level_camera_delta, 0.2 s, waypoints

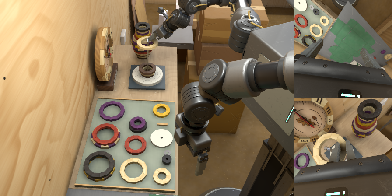R 28 842 1298, -60 71 38, 53 0 85, 17. L 118 696 479, 0 100 0, 37 0 -93, 110. Base. Camera 1091, 0 70 71, 100 0 0

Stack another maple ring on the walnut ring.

R501551499500499500483 L500500500 B500500500
